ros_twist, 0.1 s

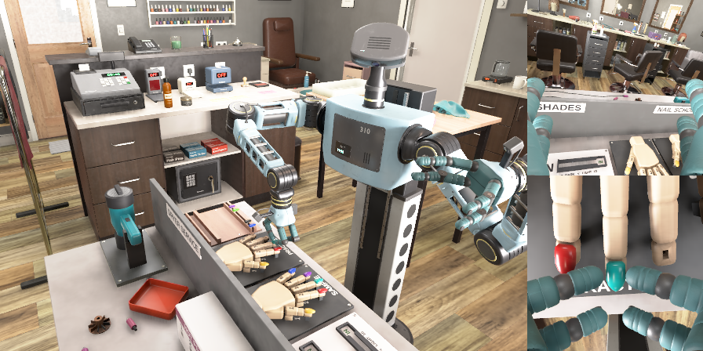R 398 -22 20, 0 1 -100, -19 -98 -1, 14, tips 19 -15 109, 19 15 109, -19 14 109, -19 -14 109. L 423 431 394, 92 -40 -7, -37 -90 24, 112, tips 19 66 131, 19 -66 131, -19 -66 131, -19 66 131. Base. Camera 1051 706 704, -57 -71 -42, -78 62 1

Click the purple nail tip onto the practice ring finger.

right_twist: {linear: {x: 0.003, y: -0.010, z: 0.050}, angular: {x: 0.00, y: 0.00, z: 0.00}}
right_gripper: {position: 0.013}
right_thumb: {thumb_x: 0.000, thumb_y: 0.000, thumb_z: 0.000}
right_index: {index_x: 0.000, index_y: 0.000, index_z: 0.000}
right_middle: {middle_x: 0.000, middle_y: 0.000, middle_z: 0.000}
right_ring: {ring_x: 0.000, ring_y: 0.000, ring_z: 0.000}
left_twist: {linear: {x: 0.000, y: 0.000, z: 0.000}, angular: {x: 0.00, y: 0.00, z: 0.00}}
left_gripper: {position: 0.112}
left_thumb: {thumb_x: 0.000, thumb_y: 0.000, thumb_z: 0.000}
left_index: {index_x: 0.000, index_y: 0.000, index_z: 0.000}
left_middle: {middle_x: 0.000, middle_y: 0.000, middle_z: 0.000}
left_ring: {ring_x: 0.000, ring_y: 0.000, ring_z: 0.000}
cmd_vel: {linear: {x: 0.000, y: 0.000}, angular: {z: 0.00}}
